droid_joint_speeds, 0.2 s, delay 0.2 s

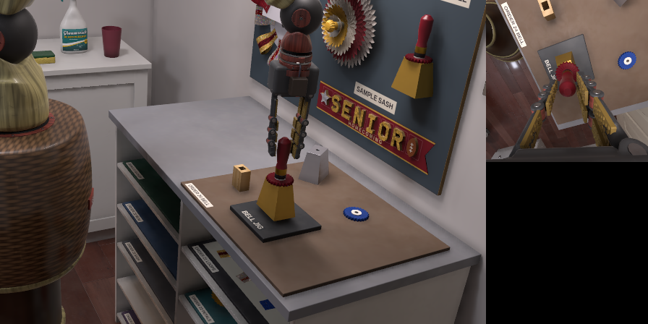R joints 9 17 27 87 0 49 72, 616 -93 190, 0 1 -100, 99 15 0, 36. Torso joints 255. Base. Camera 401 -1279 714, 10 90 -43, 99 -7 9

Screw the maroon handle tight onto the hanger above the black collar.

[0.00, 0.00, 0.00, 0.00, 0.00, 0.00, 0.00, 1.00, 0.000, 0.000, 0.000, 0.00]
